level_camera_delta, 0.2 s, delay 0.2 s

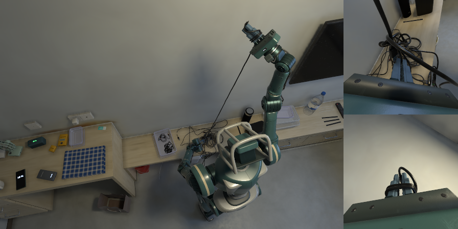R 258 636 754, -73 -42 54, 45 -89 -8, 9. L 152 1874 808, 59 55 60, 32 52 -79, 4. Base. Camera 1998, -6 86 50, 100 7 0

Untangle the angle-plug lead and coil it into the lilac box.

R499500499500500498491 L498510496497500504496
